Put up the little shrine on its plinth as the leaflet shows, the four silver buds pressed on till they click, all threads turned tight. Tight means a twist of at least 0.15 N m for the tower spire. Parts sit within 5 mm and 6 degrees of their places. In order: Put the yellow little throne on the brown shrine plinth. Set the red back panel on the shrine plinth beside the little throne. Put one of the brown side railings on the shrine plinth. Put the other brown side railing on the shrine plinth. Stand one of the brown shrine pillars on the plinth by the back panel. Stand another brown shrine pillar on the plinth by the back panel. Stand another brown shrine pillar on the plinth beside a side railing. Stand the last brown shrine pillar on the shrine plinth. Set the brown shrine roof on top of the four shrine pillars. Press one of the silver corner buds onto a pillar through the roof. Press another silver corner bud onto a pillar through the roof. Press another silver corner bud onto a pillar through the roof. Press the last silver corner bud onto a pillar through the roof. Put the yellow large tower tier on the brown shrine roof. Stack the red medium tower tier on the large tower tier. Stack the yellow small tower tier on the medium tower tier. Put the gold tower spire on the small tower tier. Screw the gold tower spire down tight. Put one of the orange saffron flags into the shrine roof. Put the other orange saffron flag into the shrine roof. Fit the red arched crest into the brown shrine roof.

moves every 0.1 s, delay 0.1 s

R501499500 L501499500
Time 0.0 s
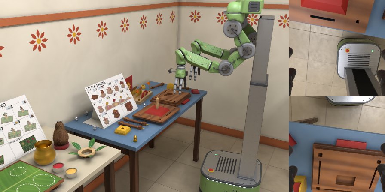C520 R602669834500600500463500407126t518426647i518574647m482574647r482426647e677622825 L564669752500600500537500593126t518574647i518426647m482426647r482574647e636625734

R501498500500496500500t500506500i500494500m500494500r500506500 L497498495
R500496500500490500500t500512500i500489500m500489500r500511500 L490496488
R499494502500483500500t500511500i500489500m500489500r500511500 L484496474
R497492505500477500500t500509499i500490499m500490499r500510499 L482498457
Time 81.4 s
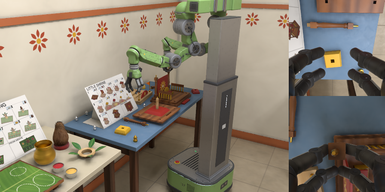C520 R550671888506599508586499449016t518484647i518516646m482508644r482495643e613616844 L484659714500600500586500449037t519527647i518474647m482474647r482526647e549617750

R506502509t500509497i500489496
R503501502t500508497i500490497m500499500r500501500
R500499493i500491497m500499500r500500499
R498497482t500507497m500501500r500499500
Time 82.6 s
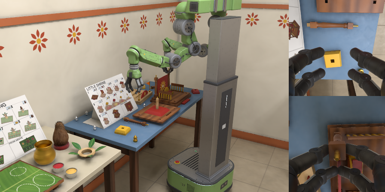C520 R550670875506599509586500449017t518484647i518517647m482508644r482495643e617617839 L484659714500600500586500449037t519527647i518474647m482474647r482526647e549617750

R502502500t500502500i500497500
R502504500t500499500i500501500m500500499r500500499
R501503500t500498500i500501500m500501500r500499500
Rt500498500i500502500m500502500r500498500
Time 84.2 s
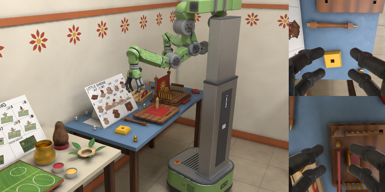C520 R550658874505599509586500449037t518474646i518526646m482526647r482474646e616612839 L484659714500600500586500449037t519527647i518474647m482474647r482526647e549617750

hold
hold
R507494506499505501500i500501500m500501500r500499500
R515490514499509501500e504502504 Le500499500
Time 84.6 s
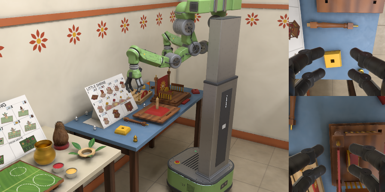C520 R550657875506599509585499448036t518474646i518526646m482526647r482474646e616611840 L484659714500600500586500449037t519527647i518474647m482474647r482526647e549617750

R526495526499510501500
R536504535499510501500
R540510540499509501500
R541515541499509500500
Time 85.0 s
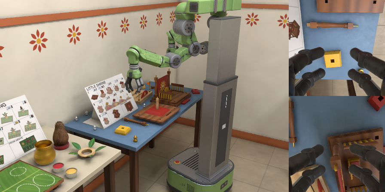C520 R562656887505600506576500436037t518474646i518527646m482527647r482473646e620612841 L484659713500600500586500449037t519527647i518474647m482474647r482526647e549616750

R542517540499508500500
R542518539500507500500
R542520539500506500500
R542521538500506501500
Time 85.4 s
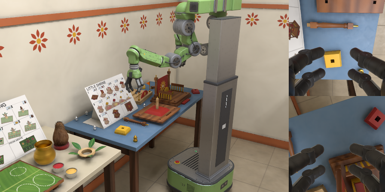C520 R579664905505600503568499427037t518474646i518527646m482527647r482473646e624616844 L484659714500600500586500449037t519527647i518474647m482474647r482526647e549616750

R542522537501506501500
R542523537501506500500
R542522535500506500500
R540521532500506500500
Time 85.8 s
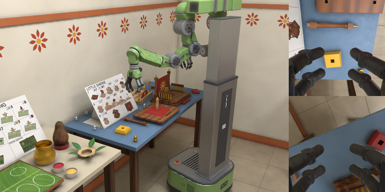C520 R597674921504600502561499421037t518474646i518527646m482527647r482473646e627620850 L485659714500600500586500449037t519527647i518474647m482474647r482526647e549616750

R533518526501505500500
R524513518501504500500
R513507509
hold
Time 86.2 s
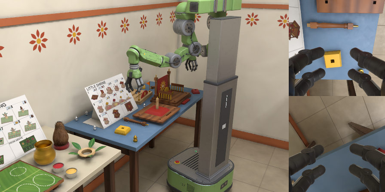C520 R609681932503600501556499417037t518474646i518527646m482527647r482473646e629622857 L485659714500600500586500449037t519527647i518474647m482474647r482526647e549616750

hold
hold
R501499500
hold
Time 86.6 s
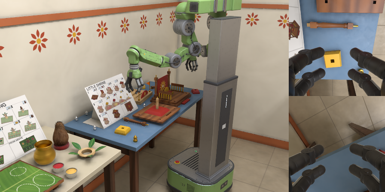C520 R609681932503600502556499417037t518474646i518527646m482527647r482473646e629622857 L485659714500600500586500449037t519527647i518474647m482474647r482526647e549617750

B501503504
B504510514
B508520528
B511531543
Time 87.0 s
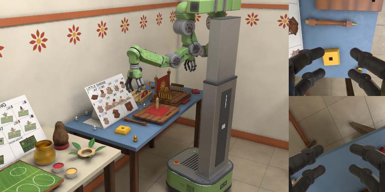C520 R604681931503600501558500419037t518474646i518527646m482527647r482473646e626622856 L485658709500600500587500451037t519527647i518474647m482474647r482526647e548617748

B514541555
B516547564
B517551570
B517552571
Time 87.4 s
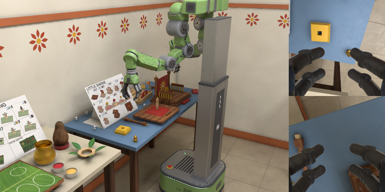C520 R560681917503600502571499430037t518474646i518527646m482527647r482473646e598622849 L481659678500600500594500467037t519527647i518474647m482474647r482526647e538617730

B516551570
B515547566
B514542558
B512534546
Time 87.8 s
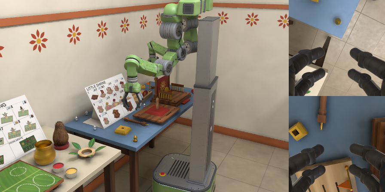C520 R514681891503600503584499446037t518474646i518527646m482527647r482473646e565622832 L486659641500600501599500487037t519527647i518474647m482474647r482526647e531616704

B508524533
L502497503499500500500 B504512518
hold
hold
